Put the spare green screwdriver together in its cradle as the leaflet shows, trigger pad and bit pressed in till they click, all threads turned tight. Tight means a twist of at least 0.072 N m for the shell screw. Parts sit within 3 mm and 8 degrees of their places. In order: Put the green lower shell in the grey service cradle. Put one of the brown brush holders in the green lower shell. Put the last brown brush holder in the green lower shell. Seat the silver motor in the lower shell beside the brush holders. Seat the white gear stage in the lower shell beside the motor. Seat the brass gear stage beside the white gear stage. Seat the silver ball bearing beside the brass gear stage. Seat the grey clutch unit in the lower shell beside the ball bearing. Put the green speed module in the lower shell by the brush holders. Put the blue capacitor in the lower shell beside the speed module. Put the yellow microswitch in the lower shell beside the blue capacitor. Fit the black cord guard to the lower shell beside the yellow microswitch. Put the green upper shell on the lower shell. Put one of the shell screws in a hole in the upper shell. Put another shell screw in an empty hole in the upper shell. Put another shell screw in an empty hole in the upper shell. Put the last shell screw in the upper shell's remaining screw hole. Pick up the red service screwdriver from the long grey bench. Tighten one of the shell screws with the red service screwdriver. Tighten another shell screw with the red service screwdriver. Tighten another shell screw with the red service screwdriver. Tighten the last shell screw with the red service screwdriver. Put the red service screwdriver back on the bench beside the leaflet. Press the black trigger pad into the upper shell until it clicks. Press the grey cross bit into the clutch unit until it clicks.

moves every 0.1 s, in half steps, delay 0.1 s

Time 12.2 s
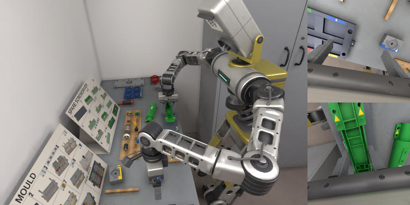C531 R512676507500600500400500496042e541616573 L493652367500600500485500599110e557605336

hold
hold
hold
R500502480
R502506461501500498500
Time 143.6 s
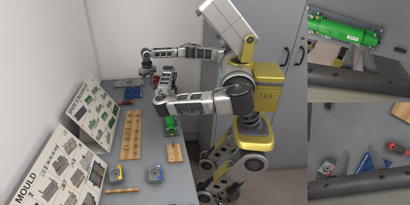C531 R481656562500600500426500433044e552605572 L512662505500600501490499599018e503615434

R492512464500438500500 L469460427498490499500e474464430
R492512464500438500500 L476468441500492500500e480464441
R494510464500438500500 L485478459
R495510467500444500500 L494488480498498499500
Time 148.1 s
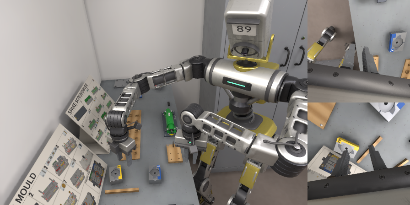C531 R461660401499600500577501436044e476608471 L527653391500600500405500531018e586609351

R506504555500562500500
R506504555500564500500
R506504555500564500500
R507504553500564500500
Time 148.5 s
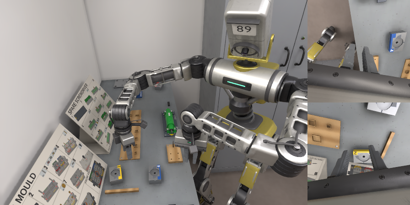C531 R462661413499600500539500408044e475609483 L527653391500600500405500531018e586609351

R508506556500564500500
R508506556500564500500e503494558
R506504555500564500500e504490552
R507504553501564498500
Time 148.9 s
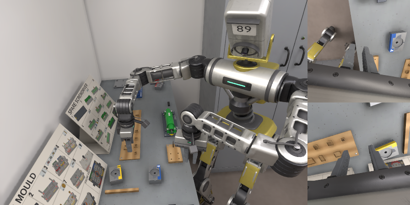C531 R464662425499600500493500400044e475609495 L527653391500600500405500531018e586609351

R507506553501564498500
R505504553500564500500
R506504551500564500500
R504504550500564500500
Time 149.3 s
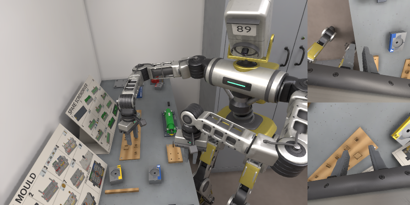C531 R465663436499600500448500415044e477608506 L527653390500600500405500531018e586609351

R504506550500564500500
R505504548500564500500
R503504547500564500500
R501504546500562500500
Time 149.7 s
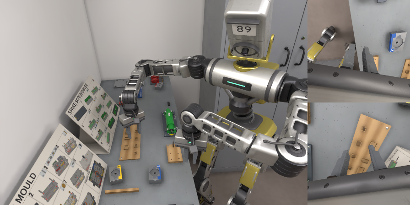C531 R466664447499600500414500448044e480606516 L527653391500600500405500531018e586609351

R501504546500562500500
R502504545500564500500
R501506542500564500500
R499506541500564500500
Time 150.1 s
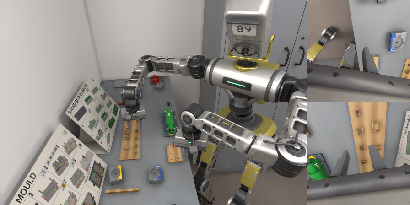C531 R467665457499600500400499493044e484603525 L527653390500600500405500531018e586609351

R499504541500564500500
R500504539500562500500
R498504539500562500500
R497504538500564500500
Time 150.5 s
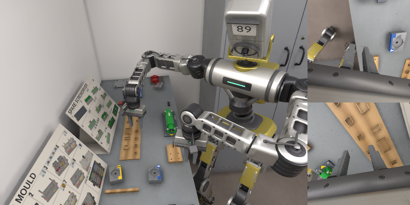C531 R467666465499600500408499539044e489599532 L527653390500600500405500531018e586609351

R498504539500564500500
R497504536500564500500
R496504535500564500500
R497506531500558500500
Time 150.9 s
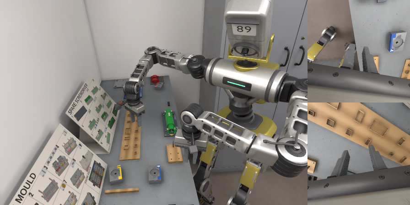C531 R466667473499600500436499577044e493595537 L527653391500600500405500531018e586609351

R497504521500536500500
R499500506500514500500
hold
hold
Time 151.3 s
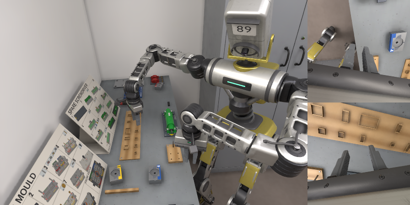C531 R466667477500600501455499589044e495593540 L527653390500600500405500531018e586609351

R496502514500524500500
R493504530500552500500
R492504538500564500500e520490520
R493504536500564500500
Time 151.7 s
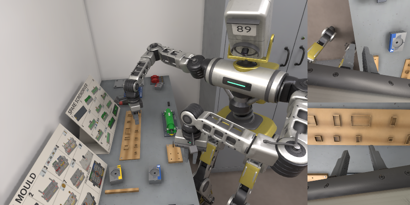C531 R465668481500600501478499598044e497591541 L527653390500600500405500531018e586609351

R491504535500562500500
R489504539500562500500
R489502541499564502500
R488502543500564500500
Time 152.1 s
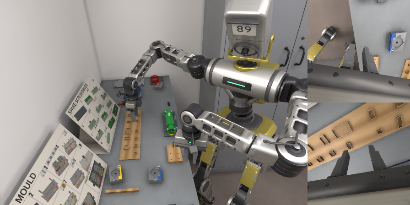C531 R463669489500600500525500597044e501589544 L527653390500600500405500531018e586609351

R486502542500564500500
R484504541500562500500
R483502543500562500500
R480502546502562501500e515496511
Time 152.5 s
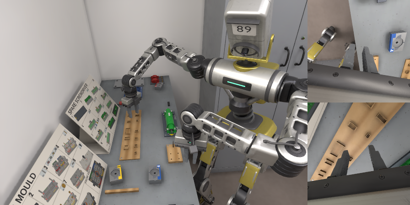C531 R460669498500600500566500575044e504586547 L527653390500600500405500531018e586609351

R479502548502564501500e515500511
R480502546500562500500
R479500548499562502500
R476500550499562502500
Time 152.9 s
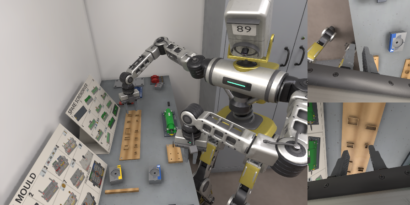C531 R456670508500600500593500537044e507585548 L527653391500600500405500531018e586609351

R475500552500564500500
R473502552500564500500
R472500553502562501500
R470500554502562501500
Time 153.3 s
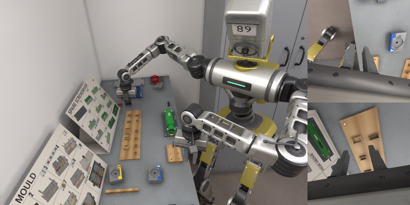C531 R450670519500600500599500490044e508584549 L527653390500600500405500531018e586609351

R470500554500562500500
R469500556500562500500
R471500557500564500500
R471500555502564501500
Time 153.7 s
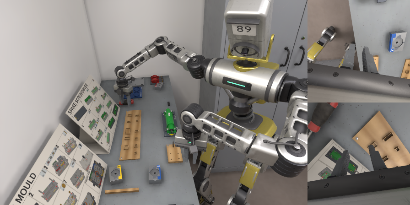C531 R443669531500600500584500446044e507585548 L527653390500600500405500531018e586609351

R470500554502564501500
R470500554499562502500
R469500556499562502500
R469500556502562501500
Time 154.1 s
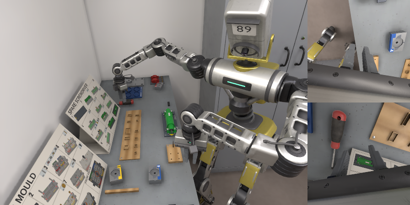C531 R437670543500600500550500413044e504587547 L527653390500600500405500531018e586609351

R470502554502564501500
R471504551500560500500
R483520534500538500500
R491534516502516501500
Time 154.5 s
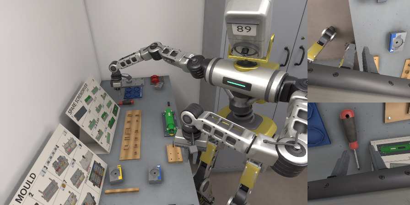C531 R431670554500600500507500400044e499591543 L527653391500600500405500531018e586609351

R498526505
hold
hold
hold
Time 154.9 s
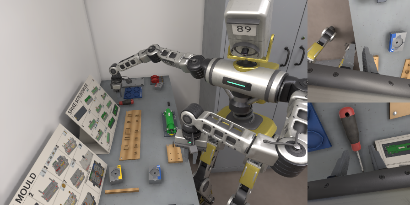C531 R431675556500600501504501400044e496594541 L527653390500600500405500531018e586609351

R499514508
R500528515
R500538511
R501538503
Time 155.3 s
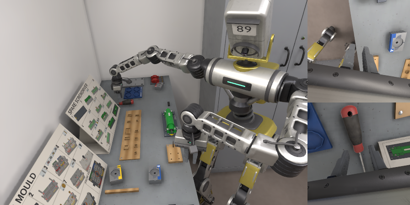C531 R431679558500600501504501400044e495595539 L527653391500600500405500531018e586609351

R500538500
R499534502
R500522500
hold
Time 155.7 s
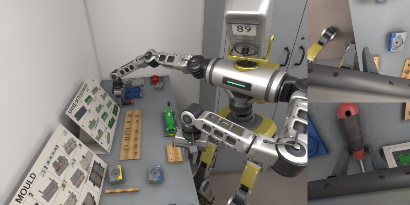C531 R431686558500600501504501400044e492599536 L527653391500600500405500531018e586609351

hold
R500498500500500500474
hold
hold
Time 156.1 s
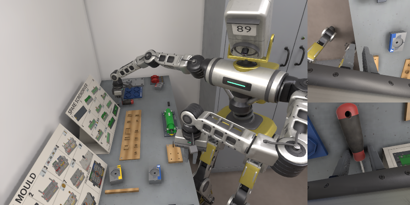C531 R431686558500600501504501400027e492600536 L527653390500600500405500531018e586609351

hold
hold
R500500500500500500492
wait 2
R500480500 L506486485500498500500
R500456500 L515470471500496500537e521474481
R500436500 L525450452500492500500e538448469
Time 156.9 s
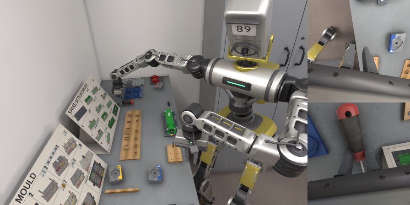C531 R430684558500600501504501400026e492599537 L527651389500600500405500530018e586608350

R503430499 L529436439500490500500e545440467
R515432500e538468534 L532426431500490500500e553434469
R534440502 L536424428500490500500e555436474
R564462498498494499500 L538424429500488500500e557440479
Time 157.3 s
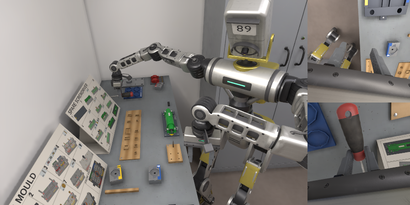C531 R433670557500600501504501400026e498592542 L534637375500600500403500523055e595596344

R588482488494484499500 L536424428500488500500e555442485
R584494463487466499500 L535428430501490498500e552436492
R568496440482450496500 L532432433500490500500e547442497
R549496428480440496500 L523446447500492500500e535460500
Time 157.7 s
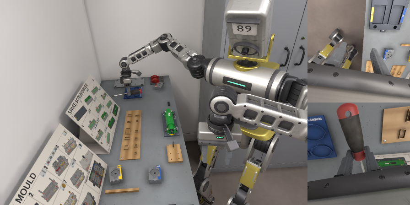C531 R449666552500600495522495403026e513582551 L541621360500600500401500515055e607583340

R538492427479438497500 L519460462500494500500e523472502
R534492428479438497500 L511480481e514482502
R531492429479438497500 L503494493e506494501
R527492429479438497500
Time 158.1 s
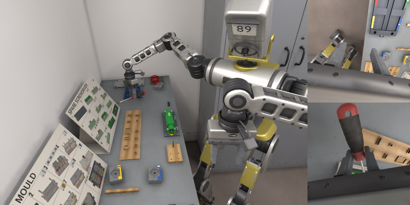C531 R458664537508598483562482424026e519581554 L545614353500600500401500511055e614576340

R525492428479438497500
R525492428479438497500
R525492428478440499500
R527492429478440501500
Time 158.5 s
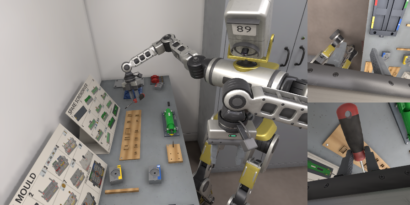C531 R463662522519595474589472463026e518584554 L545614353500600500401500511055e614576340

R527490429477440503500
R525490428474440504500
R525490428474442504500
R525492428473442506500
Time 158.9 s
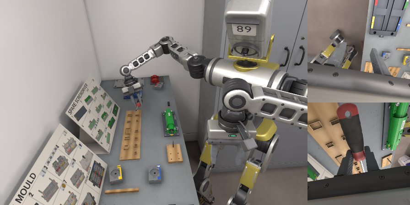C531 R469660506530590468595472510026e514586553 L545614353500600500401500511055e613576340

R525492428470444509500
R525490428467444510500
R524490430466446509500
R524490430466448509500
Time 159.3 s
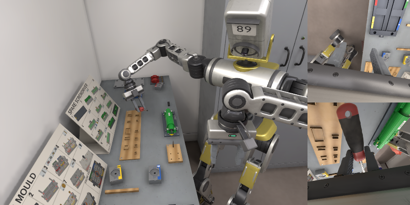C531 R474659491538585464583486554026e510589551 L545614353500600500401500511055e613576340

R523490433467452510500
R514494458478470506500
R505498485490490502500
hold
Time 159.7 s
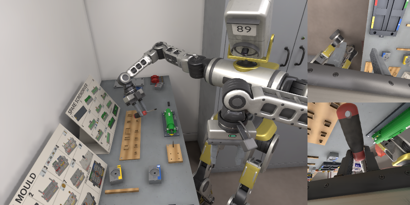C531 R478657479545579459565502576026e505592548 L545614353500600500401500511055e613576340

hold
R510496472485480504500
R519492441467458510500
R525490428459452513500
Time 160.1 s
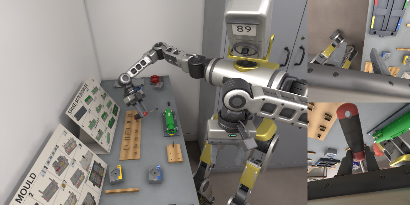C531 R479657475547577458557510582026e504592547 L545614353500600500401500511055e613576340

R524488430457454514500
R524488430455454513500
R524488430455454513500
R524490430454458515500
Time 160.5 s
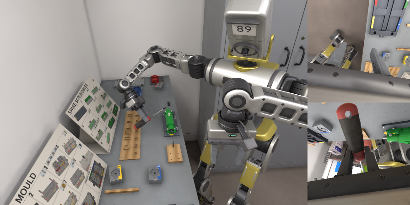C531 R484654460556568452523542588026e497595541 L545614353500600500401500511055e613576340

R524490430453460517500
R524490430453460519500
R524488430451460518500
R522488429450464520500
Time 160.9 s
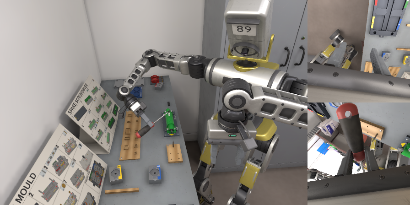C531 R490652445563558449491571570026e490598534 L545614353500600500401500511055e613576340

R522488429449466521500
R524490430447468521500e472510455
R524490430447468521500e473510451
R522488429447472522500e476514450
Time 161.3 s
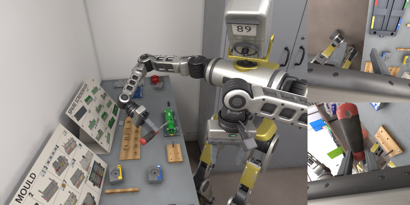C531 R495650430569548445466588533026e484601524 L545614353500600500401500511055e613576340

R522488429445474522500e480520452
R522488431445476522500
R523488432444476523500e488538453
R523488432442478523500e494554454
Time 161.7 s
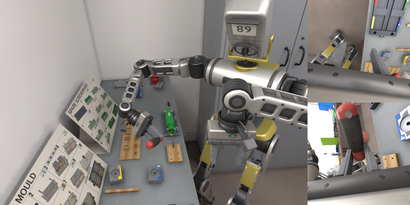C531 R499647414573537442449585489026e479605514 L545614353500600500401500511055e614576340

R523490432441480520500e500568450
R523488432441482520500e505570448
R523488432441482520500e512576442
R523488433440482522500e520578435
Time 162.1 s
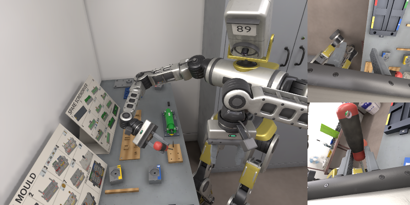C531 R504645399577523441442562448026e479618503 L545614353500600500401500511055e613576340

R523488433443482521500e522566429
R523488433443482521500e519546421
R524488436443482521500e518532418
R520490445451486518500
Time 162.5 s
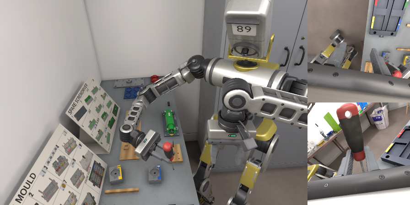C531 R509643385583510445444524420026e483632487 L545614353500600500401500511055e613576340

R515492461463488514500
R507496479479494508500
R501498492
hold
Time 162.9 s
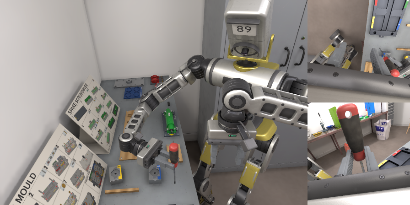C531 R512641378586505449449500414026e486635475 L545614353500600500401500511055e613576340

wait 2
B500500495
B500500487
B500500478
B500500469
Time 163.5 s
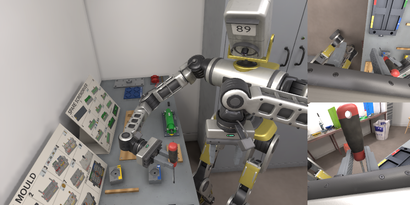C531 R511641379585505448448500415026e486636477 L543614354500600500401500513055e612576340

L499500502 B500500460
R499500502 B500500452
B500500445
L497500501 B500500438
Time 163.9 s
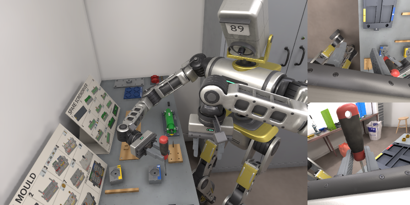C531 R502641390578505438438500421026e489636489 L531614361500600500403500524055e598576339

B500500432
R499498502 B500500428
B500500424
B500500420
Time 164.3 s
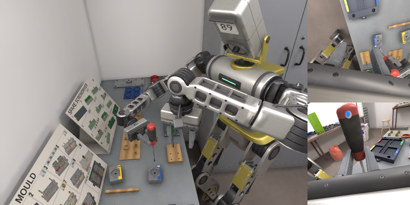C531 R490641410565505424424500435026e497636510 L513614376500600500410500543055e574576341

R500500500 B500500418
B500500417
B500500418
B500500419
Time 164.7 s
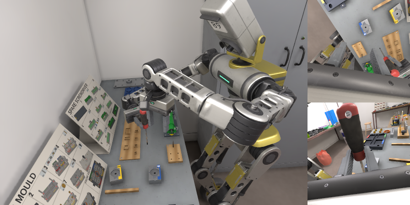C531 R482641437544505411410500456026e513636533 L496614399500600500423500564055e547576350

B500500421
B500500424
B500500428
B500500433
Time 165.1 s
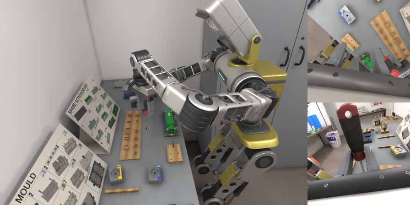C531 R480641465522505403402500478026e533636550 L485614424500600500440500580055e523576365

B500500439
B500500447
L501500498 B500500454
B500500462
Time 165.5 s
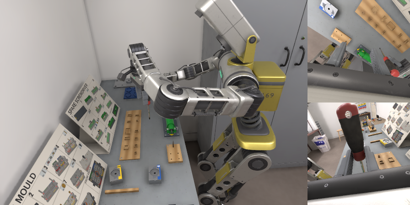C531 R484641486504505400400500496026e551636561 L481614446500600500456500590055e507576380

R499500497 B500500470
B500500480
B500500489
L499500497
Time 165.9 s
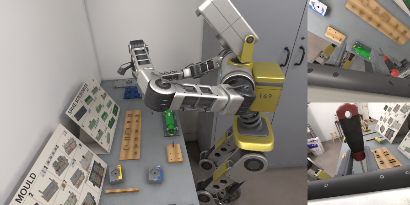C531 R487641497494505400400500506026e561636564 L480614456500600500464500593055e500576389

hold
L501500498
hold
hold
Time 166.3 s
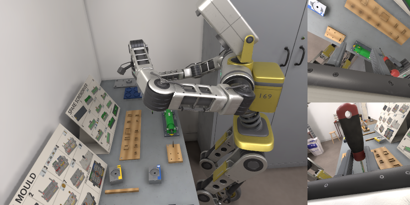C531 R487641497494505400400500506026e562636564 L480614457500600500465500594055e500576389

hold
R498500495500498500500 L503500519500506500500
R496500489500496500500 L506500542500512500500
R498500490 L510500568500518500500
L514500587500524500500
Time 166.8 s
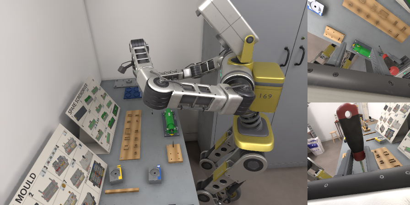C531 R487641496495505400400500505026e560636563 L481614461500600500469500595055e499576393

L518500599500528500500
L516500603500528500500
L515500600500528500500
L515500594500526500500
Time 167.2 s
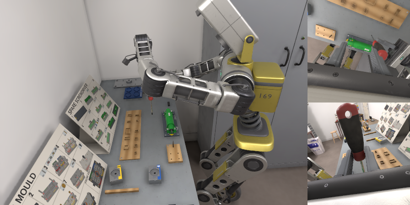C531 R487641496496505400400500504026e560636563 L484614481500600500488500599055e498575412

L514502574502520501500
L508502552502514501500
L502500525502508501500
L500498509
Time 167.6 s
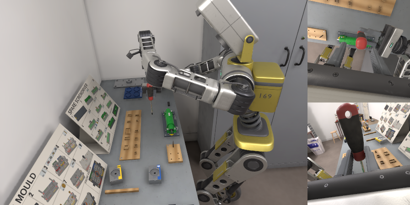C531 R487641496495505400400500505026e560636563 L487614497500600500503500600055e500575428

hold
L500500500
L500504500
L501518498
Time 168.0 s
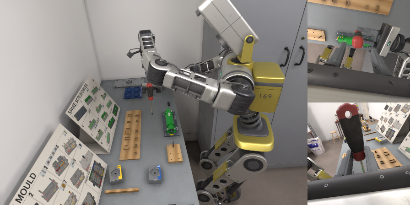C531 R487641495495505400400500505026e560636563 L487614498500600500505500600055e501575429

L501534498
L499550497
L498560499
L498564499
